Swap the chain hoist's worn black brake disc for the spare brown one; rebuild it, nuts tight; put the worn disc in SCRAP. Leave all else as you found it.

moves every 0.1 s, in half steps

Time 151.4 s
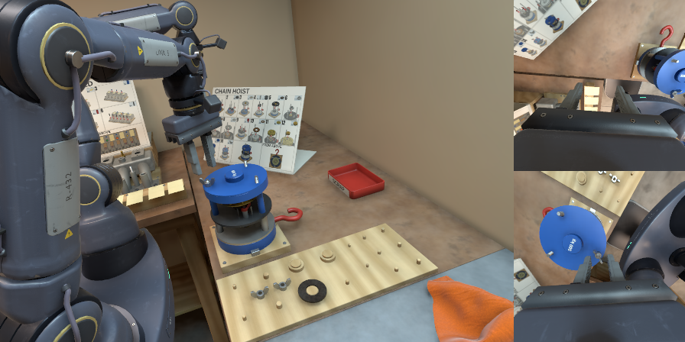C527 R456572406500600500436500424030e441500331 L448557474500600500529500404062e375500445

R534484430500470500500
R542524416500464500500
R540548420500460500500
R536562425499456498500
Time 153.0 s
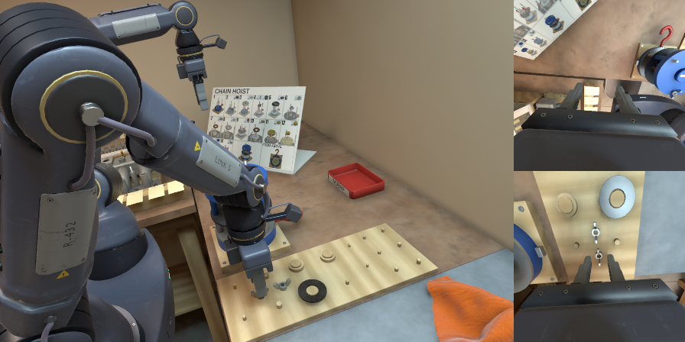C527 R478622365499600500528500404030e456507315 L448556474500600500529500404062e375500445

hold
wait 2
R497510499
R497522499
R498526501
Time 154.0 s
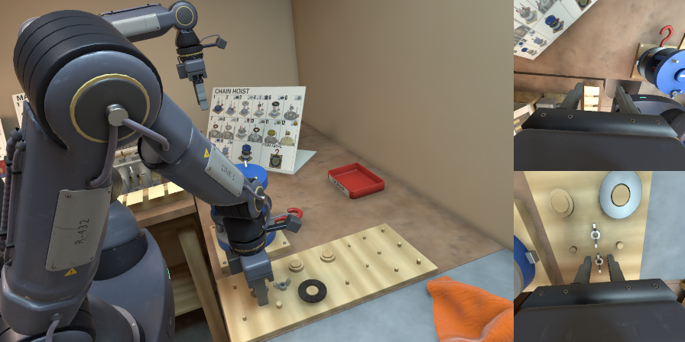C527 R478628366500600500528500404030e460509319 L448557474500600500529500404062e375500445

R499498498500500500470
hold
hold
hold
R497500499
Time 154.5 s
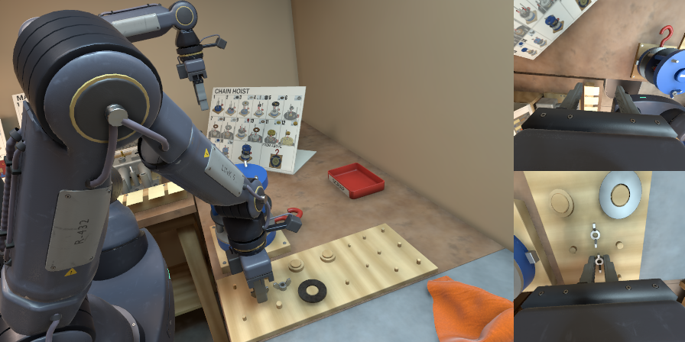C527 R478628366500600500528500404015e460509319 L448557474500600500529500404062e375500445

hold
R499496498
R500482500
R500464500
R497436504
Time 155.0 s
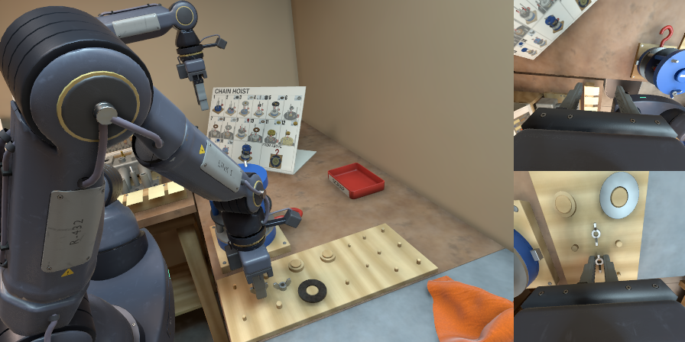C527 R478624366500600500528500404015e457507317 L448557474500600500529500404062e375500445

R498412508
R498402517
R499404526
R497408539
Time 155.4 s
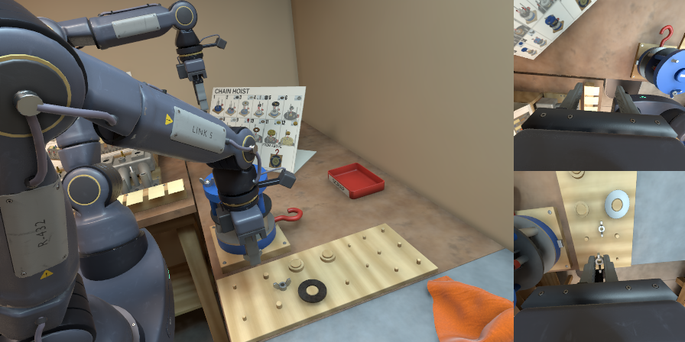C527 R477604370501600500528500404015e447503311 L448556474500600500529500404062e375500445

R497414548
R497420559
R496426571
R496436578
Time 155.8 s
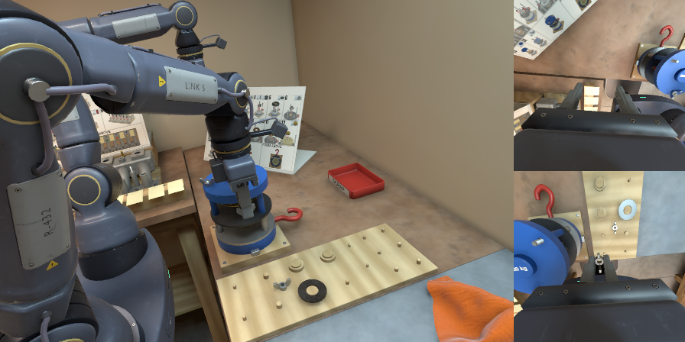C527 R477586382500600500528500404015e447502315 L448557474500600500529500404062e375500445

R497444584
R497456589
R496464592
R497474596
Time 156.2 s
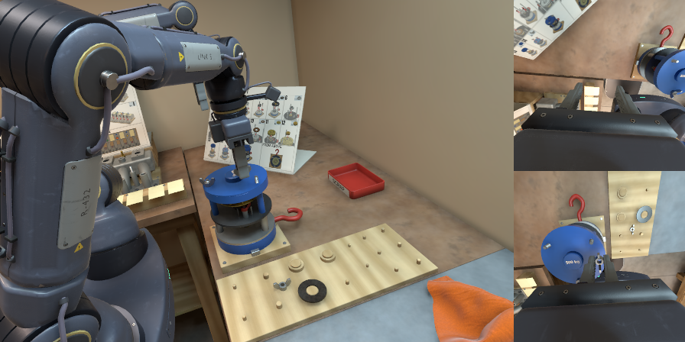C527 R476576402500600500528500404015e451505329 L448557474500600500529500404062e375500445

R496486599e527530584
R495502597
R496514587
R497522557
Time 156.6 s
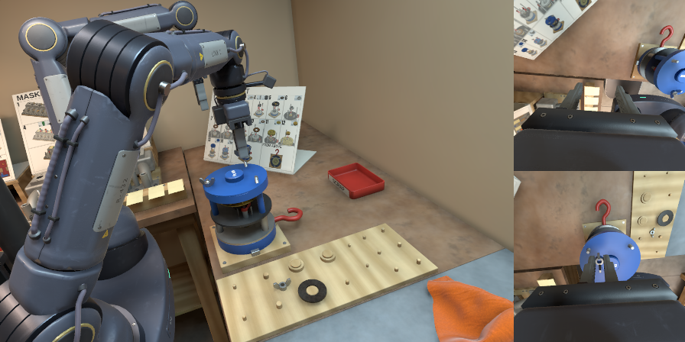C527 R475575423500600499528499404015e455512348 L448557474500600500529500404062e375500445

R498528529
R499518507
hold
hold
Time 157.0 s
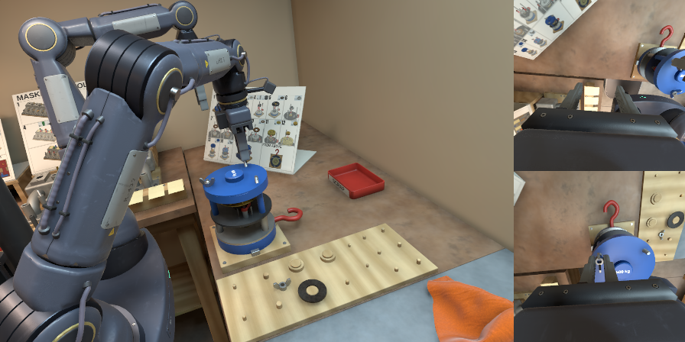C527 R475580428500600500528500404015e456514352 L448557474500600500529500404062e375500445

hold
hold
R499500498
R501504497
R501508497
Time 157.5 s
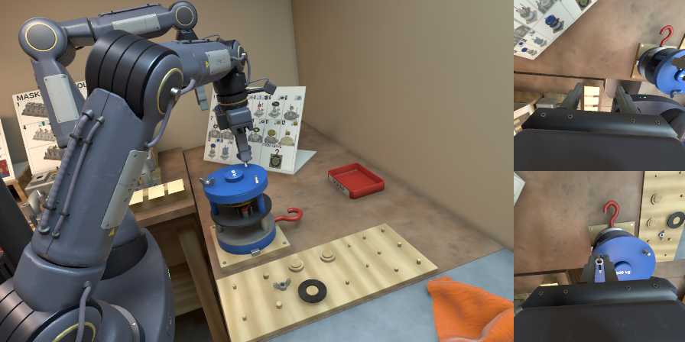C527 R475580428500600500528500404015e456514352 L448557474500600500529500404062e375500445

R498510497
R498512497
R499514498
R499508498
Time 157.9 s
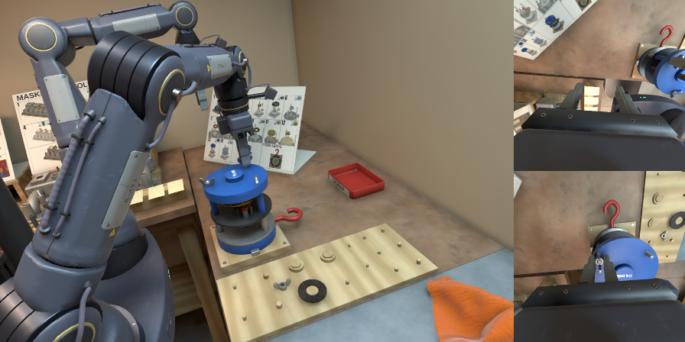C527 R475583427500600500528500404015e457514352 L448557474500600500529500404062e375500445

hold
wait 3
R499500498501500502515
hold
hold
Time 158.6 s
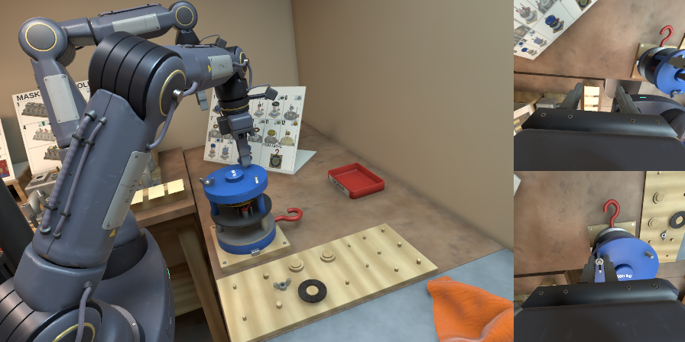C527 R475583427500600500528500404015e457514352 L448557474500600500529500404062e375500445

hold
hold
hold
R498498497500476500516
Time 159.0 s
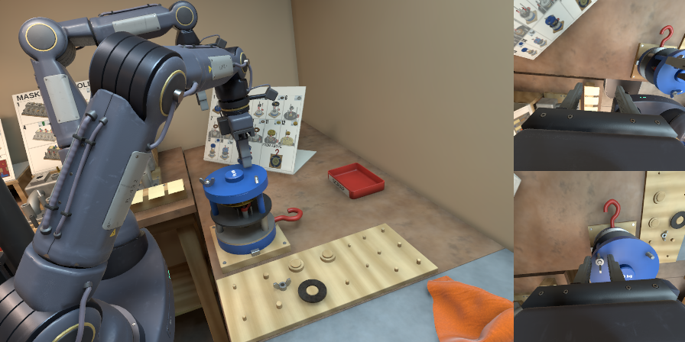C527 R475583427500600500528500404030e457514352 L448557474500600500529500404062e375500445

R498500497500434500500
R499500498502406499500
R499500498502396499500
R488500491500420500500
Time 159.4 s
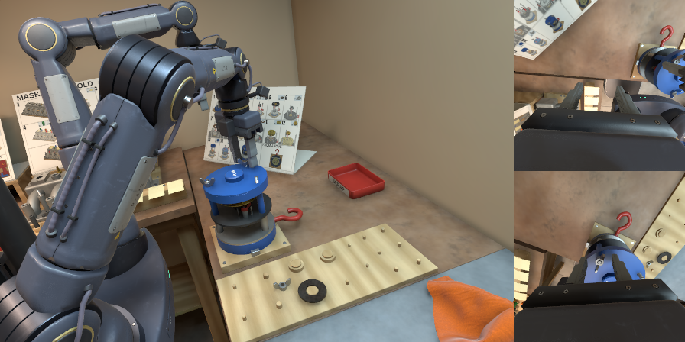C527 R475584427500600500578500438046e460516351 L448557474500600500529500404062e375500445

R466500480500460500500
R450498485
R446498505e490494506
R462500531
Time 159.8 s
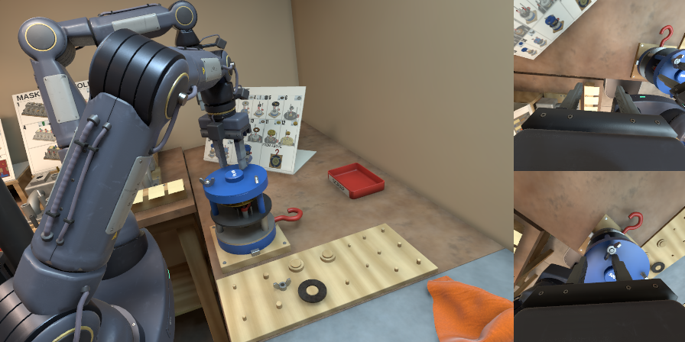C527 R466584426500600500588500453046e459514348 L448556474500600500529500404062e375500445

R492500551
R518498552500500500500
R542498538
R549500502
